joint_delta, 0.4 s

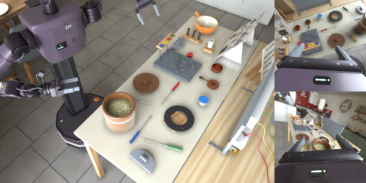R joints -22 52 21 139 -40 21 -145, 396 -107 1135, 39 92 -7, 85 -33 42, 110. L joints 100 142 -61 128 -79 23 -107, 263 523 1169, 68 2 -73, -14 -98 -15, 110. Torso joints 745. Base. Camera 1145 -349 1987, -47 40 -78, 65 76 0

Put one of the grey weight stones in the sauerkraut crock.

R499500501500500501500500 L500500501501500500500500 B528507622
